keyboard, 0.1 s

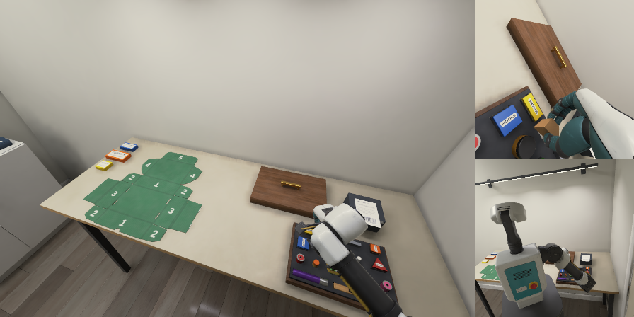R 288 609 359, 25 97 -4, -1 4 100, 19, tips 15 29 124, 24 64 125, 6 63 126, -10 43 56, -22 42 51. Base. Camera 706, 0 63 77, 100 0 0

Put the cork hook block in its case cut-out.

> d8 f2 w2 e4 l1 x15
